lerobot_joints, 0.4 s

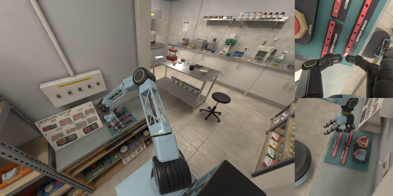R joints 24 61 49 99 123 -57 29, 708 96 54, -11 -8 -99, -92 -37 13, 8, tips 0 -17 158, 30 122 160, 0 14 160, -30 125 157. Torso joints 632. Camera 10 154 914, 63 -44 -64, -57 -82 0
{"j1.pos": 23.6, "j2.pos": 61.1, "j3.pos": 48.8, "j4.pos": 98.7, "j5.pos": 123.4, "j6.pos": -57.3, "j7.pos": 29.0, "grip.pos": 5, "thumb_x.pos": 0.0, "thumb_y.pos": -16.6, "thumb_z.pos": 157.9, "index_x.pos": 30.3, "index_y.pos": 121.9, "index_z.pos": 159.5, "middle_x.pos": 0.0, "middle_y.pos": 14.4, "middle_z.pos": 160.3, "ring_x.pos": -30.3, "ring_y.pos": 124.9, "ring_z.pos": 156.6, "t1.pos": 632.4}

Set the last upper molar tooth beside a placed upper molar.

{"j1.pos": 23.1, "j2.pos": 60.4, "j3.pos": 45.9, "j4.pos": 100.7, "j5.pos": 126.2, "j6.pos": -53.2, "j7.pos": 45.1, "grip.pos": 5, "thumb_x.pos": 0.0, "thumb_y.pos": -15.6, "thumb_z.pos": 157.9, "index_x.pos": 30.3, "index_y.pos": 126.1, "index_z.pos": 155.4, "middle_x.pos": 0.0, "middle_y.pos": 14.3, "middle_z.pos": 160.3, "ring_x.pos": -30.3, "ring_y.pos": 125.0, "ring_z.pos": 156.5, "t1.pos": 632.4}
